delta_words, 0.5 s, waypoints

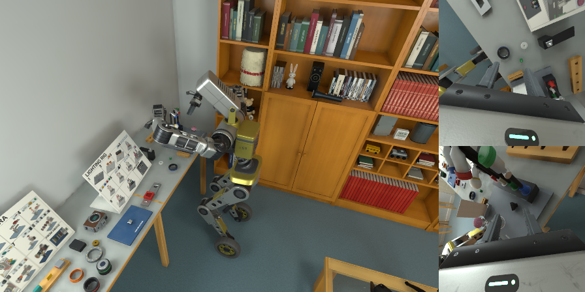R -199 1068 1748, -45 69 -57, -38 43 82, 47. L -325 984 1297, 0 100 0, -50 0 87, 53. Base. Camera 1227, 2 62 78, 100 -3 0

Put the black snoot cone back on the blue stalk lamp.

R right 13 down 8 tipaway 20 ccw 25 tipleft 11 B500500500
